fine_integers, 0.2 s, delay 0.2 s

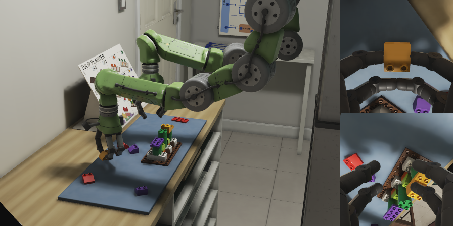R 497 -93 128, -6 9 -99, -87 -50 1, 43, tips 18 -29 146, 18 29 146, -18 29 146, -18 -29 147. L 567 129 46, 0 0 -100, 73 -69 0, 25, tips 19 21 131, 18 -20 131, -18 -5 125, -18 7 126. Base. Camera -14 1462 724, 26 -90 -34, -96 -28 1
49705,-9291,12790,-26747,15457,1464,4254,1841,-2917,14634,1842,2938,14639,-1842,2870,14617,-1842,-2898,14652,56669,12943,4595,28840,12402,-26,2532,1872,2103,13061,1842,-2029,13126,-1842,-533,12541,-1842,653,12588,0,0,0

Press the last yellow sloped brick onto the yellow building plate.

50928,-9504,11970,-30663,5459,1982,4265,1841,-2952,14631,1842,2958,14640,-1842,2810,14617,-1842,-2866,14659,56667,12953,4594,28837,12401,-35,1066,1855,787,12355,1742,357,11729,-1842,184,12141,-1842,-125,12089,2,12,1
